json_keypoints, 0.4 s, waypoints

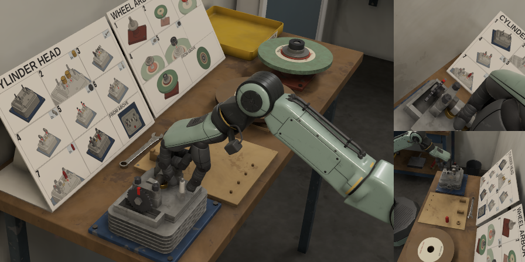R 582 179 116, 4 1 -100, 90 44 4, 8, tips 19 37 149, 21 75 150, 8 53 90, -13 49 80. Camera -163 904 918, 59 -60 -55, -69 -72 5
{"arm": {"points": [576.8, 177.7, 235.7, 569.2, 172.5, 115.2, 594.3, 184.7, 116.4], "thumb": [18.9, 36.9, 148.9], "index": [20.7, 75.2, 150.2], "middle": [8.2, 52.7, 89.6], "ring": [-13.3, 48.7, 80.0]}}

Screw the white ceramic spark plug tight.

{"arm": {"points": [570.3, 173.9, 233.3, 569.0, 170.3, 112.4, 594.9, 185.2, 115.4], "thumb": [19.0, 35.3, 148.9], "index": [20.2, 76.1, 150.3], "middle": [8.2, 52.6, 88.7], "ring": [-13.3, 48.7, 79.7]}}
